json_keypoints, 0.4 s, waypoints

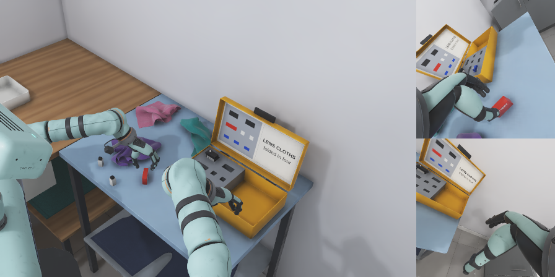R 516 -58 1083, 0 0 -100, 100 0 0, 81, tips 13 -10 103, 18 89 104, 3 90 105. L 478 377 869, 0 0 -100, -89 46 0, 37, tips 12 -15 105, 18 -64 105, 4 -64 106. Base. Camera 159 -637 1910, 36 66 -65, 90 -44 6
{"right": {"points": [516.1, -57.3, 1202.9, 465.4, -57.6, 1083.1, 566.0, -57.5, 1082.8], "thumb": [12.6, -10.3, 103.3], "index": [17.8, 89.0, 104.3], "middle": [3.4, 89.6, 105.3]}, "left": {"points": [477.9, 376.7, 989.2, 453.2, 389.7, 869.1, 503.5, 363.5, 869.3], "thumb": [12.5, -14.7, 104.8], "index": [17.9, -64.1, 105.1], "middle": [3.9, -63.9, 105.7]}, "base": [0.0, 0.0, 0.000]}

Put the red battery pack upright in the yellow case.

{"right": {"points": [515.4, -57.4, 1203.2, 464.9, -57.5, 1083.3, 565.5, -57.5, 1083.2]}, "left": {"points": [478.7, 377.7, 949.5, 453.7, 390.2, 829.4, 504.2, 364.4, 829.6], "thumb": [12.3, -14.6, 104.7], "index": [17.8, -64.4, 105.1]}}
